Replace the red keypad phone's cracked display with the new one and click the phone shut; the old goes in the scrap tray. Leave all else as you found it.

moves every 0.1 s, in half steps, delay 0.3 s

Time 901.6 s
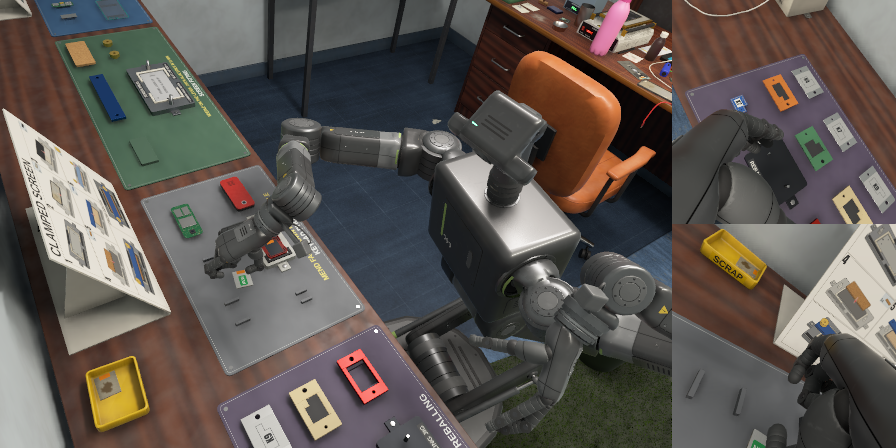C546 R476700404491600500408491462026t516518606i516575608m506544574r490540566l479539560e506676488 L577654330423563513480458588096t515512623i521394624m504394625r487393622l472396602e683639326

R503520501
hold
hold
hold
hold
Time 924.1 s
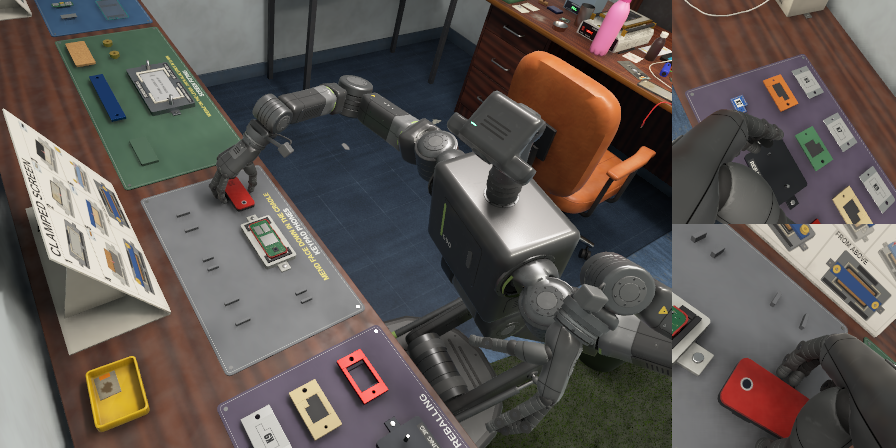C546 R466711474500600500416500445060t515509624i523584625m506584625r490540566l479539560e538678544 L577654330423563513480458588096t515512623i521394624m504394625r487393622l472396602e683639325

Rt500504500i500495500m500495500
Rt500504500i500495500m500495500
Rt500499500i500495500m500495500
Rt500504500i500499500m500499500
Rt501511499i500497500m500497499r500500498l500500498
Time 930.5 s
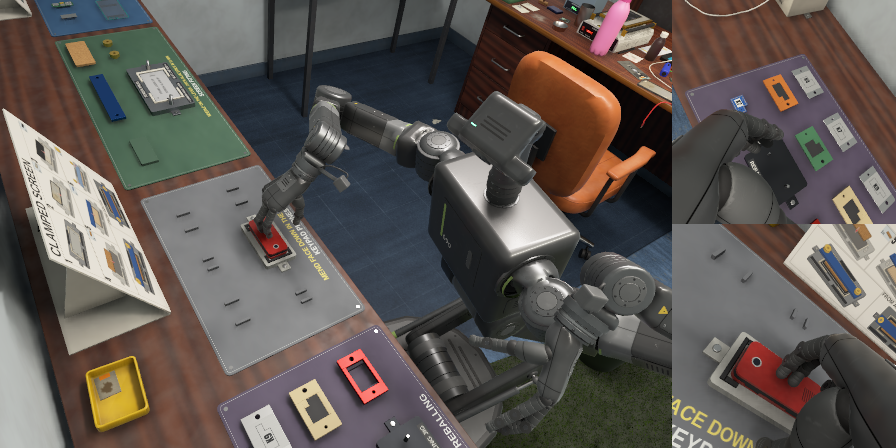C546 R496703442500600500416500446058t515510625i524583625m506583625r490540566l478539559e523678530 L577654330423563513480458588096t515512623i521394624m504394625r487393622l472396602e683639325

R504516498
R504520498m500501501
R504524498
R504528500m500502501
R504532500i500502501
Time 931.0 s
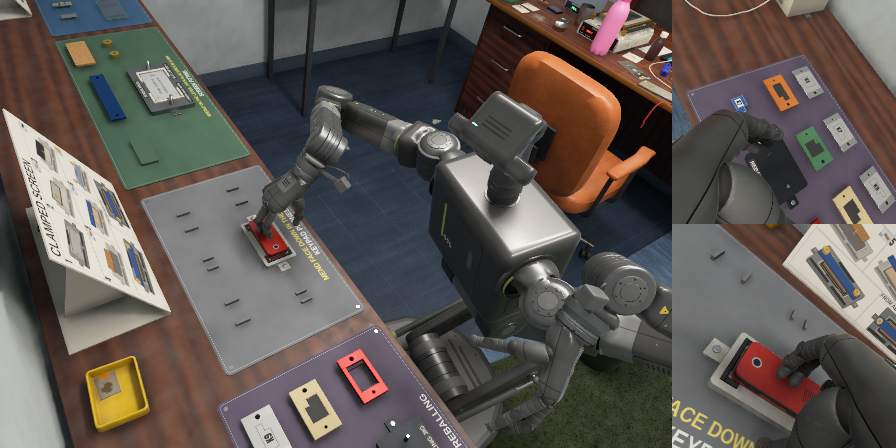C546 R496704442498600499416498446057t515510625i523582625m506582624r490540566l478539559e524679530 L577654330423563513480458588096t515512623i521394624m504394625r487393622l472396602e683639325

R503536501m500503502
R503540501i501503501m501504502
R502500499502500499500 L501502497
R502500499i501505501m500506502
Ri500502500m500505502 L503500496
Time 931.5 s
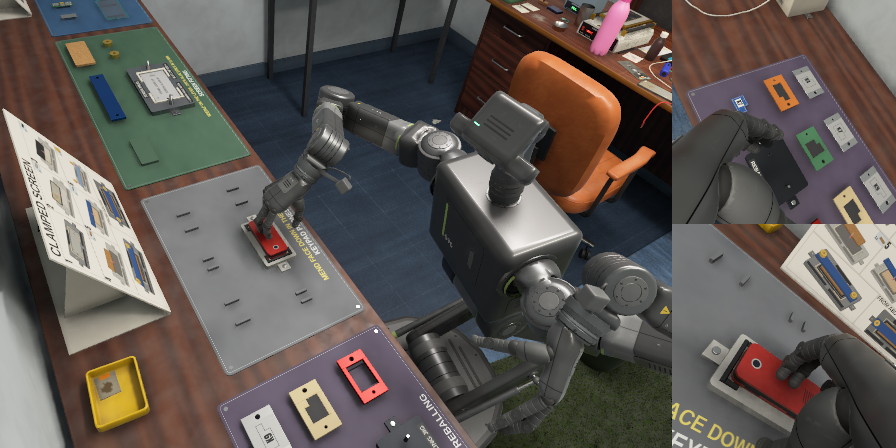C546 R496705442496600496416494446056t515510625i523581625m506581624r490540566l478539559e525679531 L577654330423563513480458588096t515512623i521394624m504394625r487393622l472396602e682639325

R505502497i499499500m500502501
hold
hold
R499492494502500495500m500501500
R494480492506500493500
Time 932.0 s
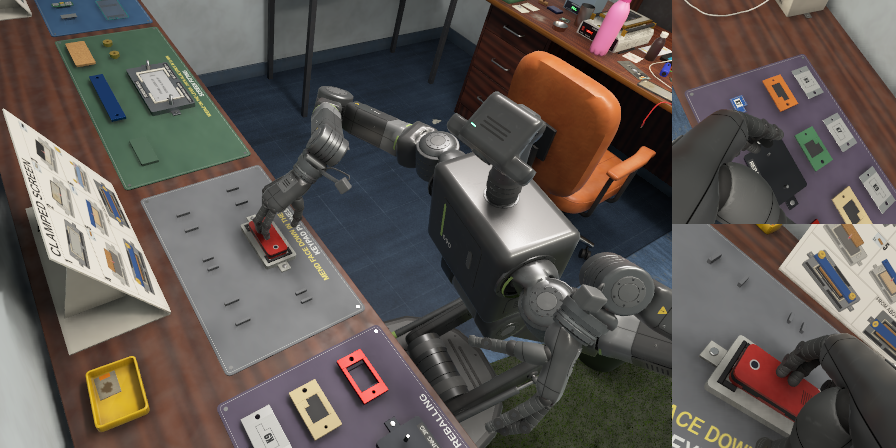C546 R496704442495600497416494446059t515510625i524584626m506584626r490540566l478539559e525679531 L577654330423563513480458588096t515512623i521394624m504394625r487393622l472396602e683639325

R491472491506500493500m500499500
R495472489504500494500
R499482494
hold
L505502497
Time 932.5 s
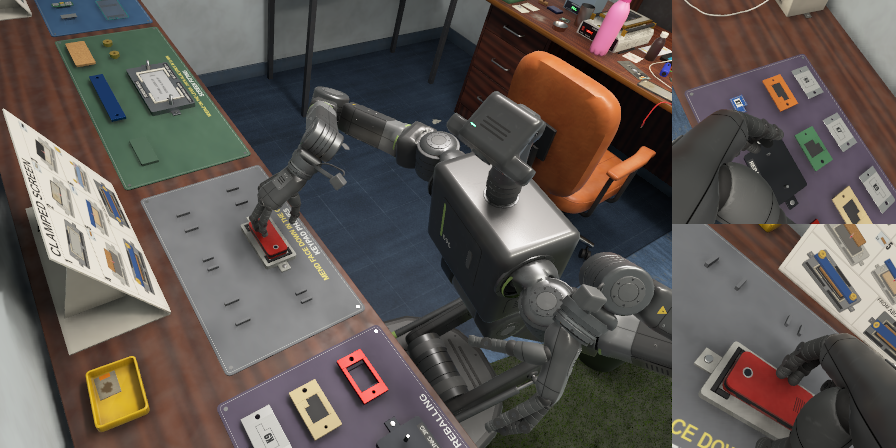C546 R494700441500600500416500446059t515510625i523584626m507585626r490540566l478539559e522678528 L577654329423563513480458588096t515512623i521394624m504394625r487393622l472396602e683639325

hold
R503498496t500497500i500503500m500503500
R503486496t500491500i500509500m500509500
R500470500499500503500t500488500i500512500m500512500
R494450507494498507500
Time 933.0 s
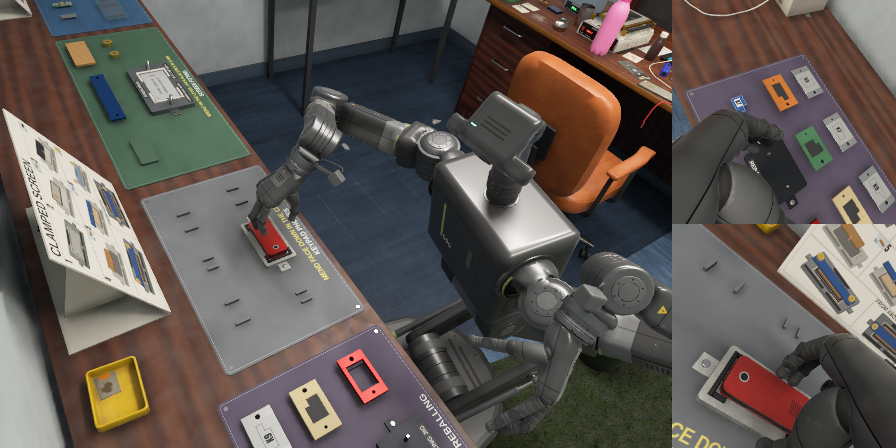C546 R494699440501600500416501446059t515510625i523584626m507584626r490540566l478539559e520677526 L577654330423563513480458588096t515512623i521394624m504394625r487393622l472396602e683639325

R490440516491496513500m500504499
R486452522485494520500
R481470525481492525500
R477480526479492525500
R479482525479494525500
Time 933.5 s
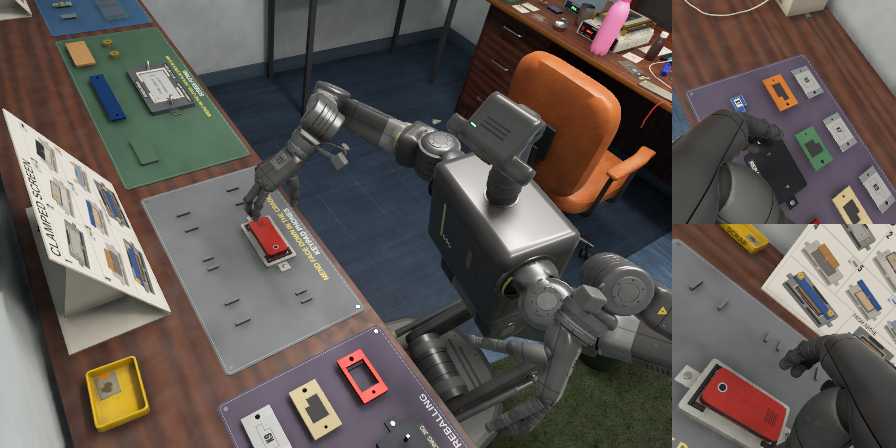C546 R491687443494600495417492445084t515497624i523596626m507596625r490540566l478539559e521674528 L577654330423563513480458588096t515512623i521394624m504394625r487393622l472396602e683639325

R479482525480494527500
R479480525480492527500
R477482526478492528500
R477482526477494526500
R477482526479494525500
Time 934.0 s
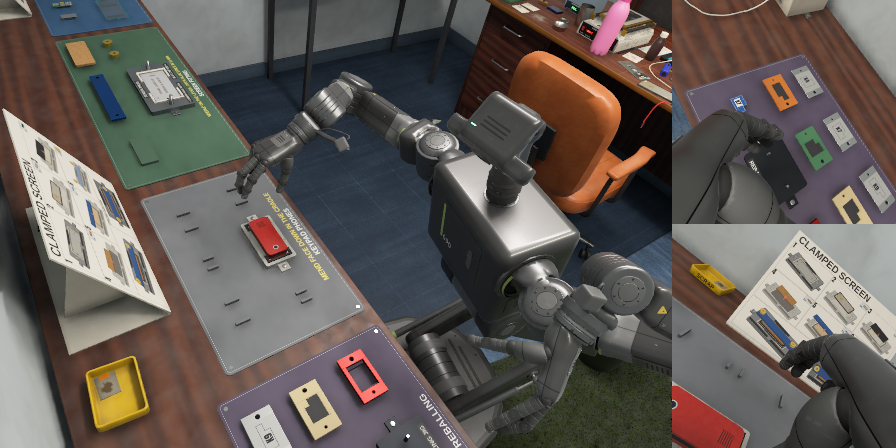C546 R484682450471592475427461444084t515497624i523596626m507596625r490540566l478539559e536675543 L577654330423563513480458588096t515512623i521394624m504394625r487393622l472396602e683639325

R477482526479492525500
R479482525479492525500
R480484523481494525500
R486488513484494518500
R494494505490496511500
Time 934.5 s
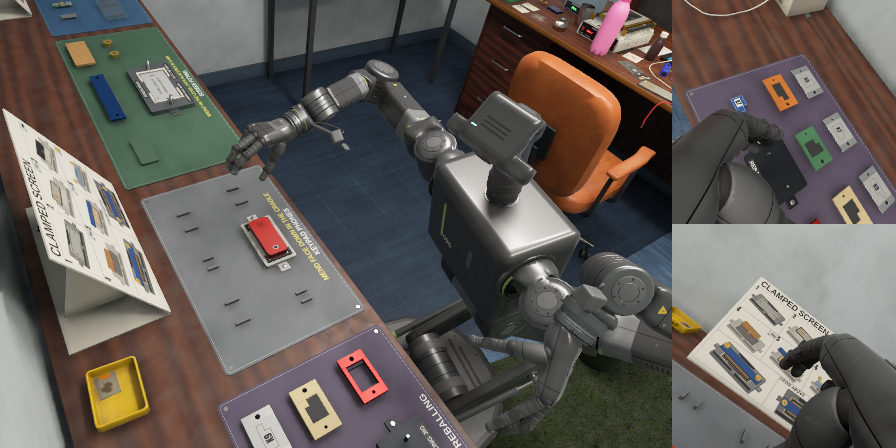C546 R476676457452576455443435450084t515497624i523596626m507596625r490540566l478539559e554671554 L577654330423563513480458588096t515512623i521394624m504394625r487393622l472396602e683639325

hold
R504500498499500503500
hold
hold
hold
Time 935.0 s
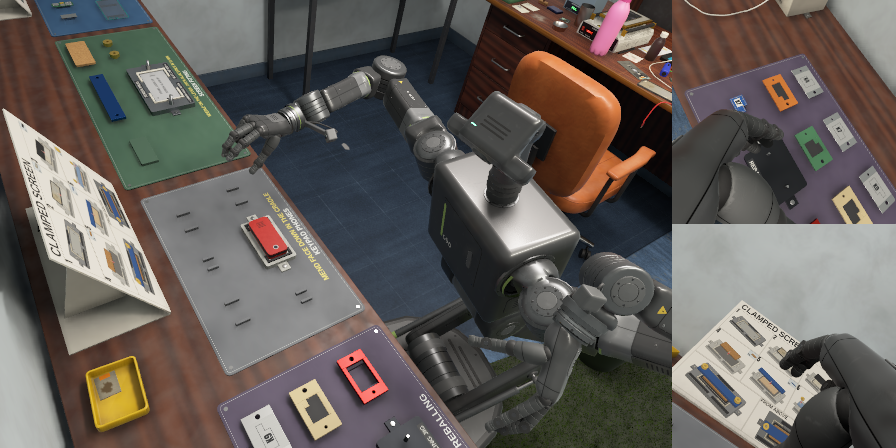C546 R472673460445564447454424455084t515497624i523596626m507596625r490540566l478539559e560668556 L577654330423563513480458588096t515512623i521394624m504394625r487393622l472396602e683639325

hold
R506502495
hold
hold
hold
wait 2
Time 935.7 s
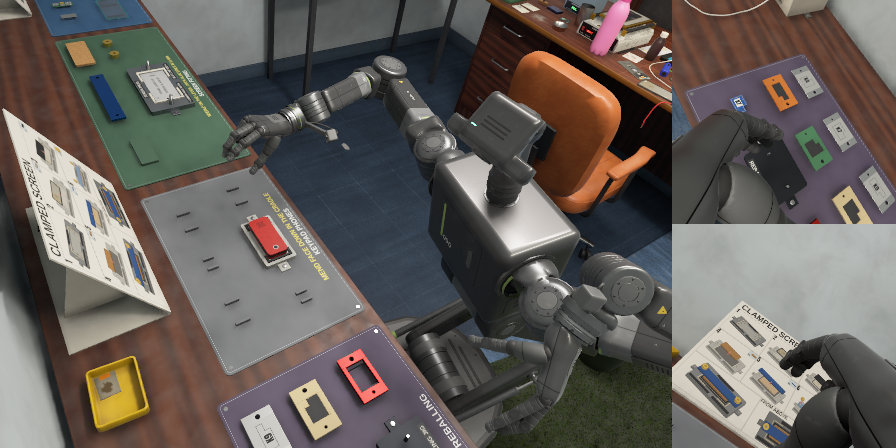C546 R472674460445564447454423455084t515497624i523596626m507596625r490540566l478539559e560668556 L577654330423563513480458588096t515512623i521394624m504394625r487393622l472396602e683639325

hold
hold
hold
hold
hold
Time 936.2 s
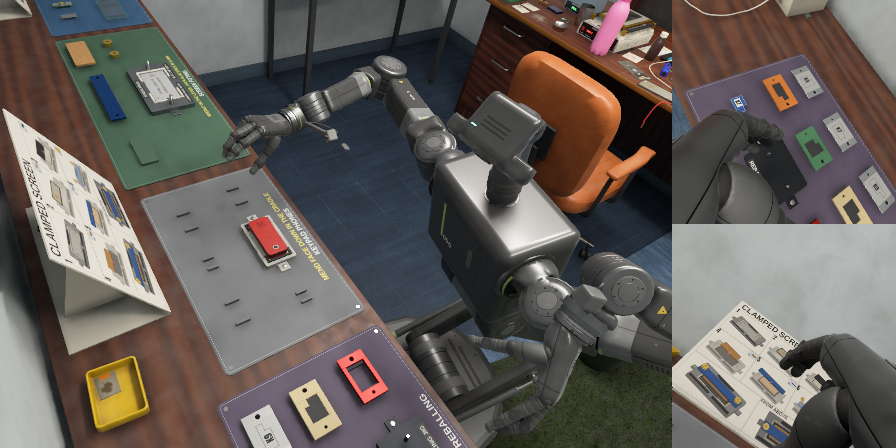C546 R472674460445564447454423455084t515497624i523596626m507596625r490540566l478539559e560668556 L577654330423563513480458588096t515512623i521394624m504394625r487393622l472396602e683639325

hold
hold
hold
hold
hold
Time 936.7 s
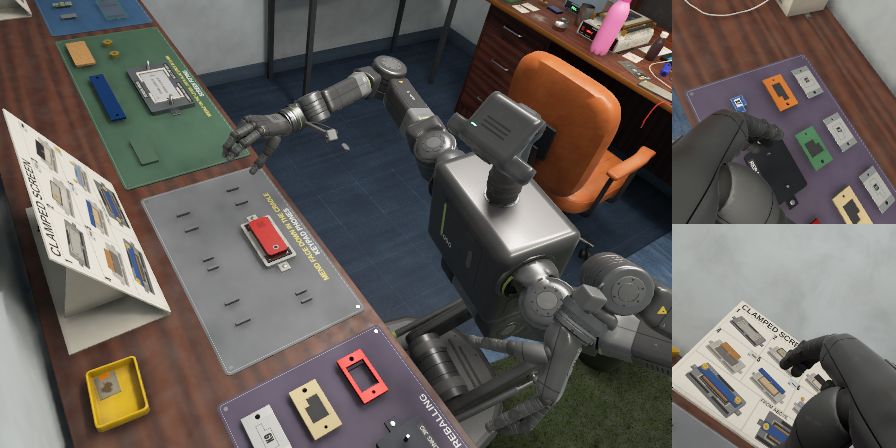C546 R472674460445564447454423455084t515497624i523596626m507596625r490540566l478539559e560668556 L577654330423563513480458588096t515512623i521394624m504394625r487393622l472396602e683639325

done
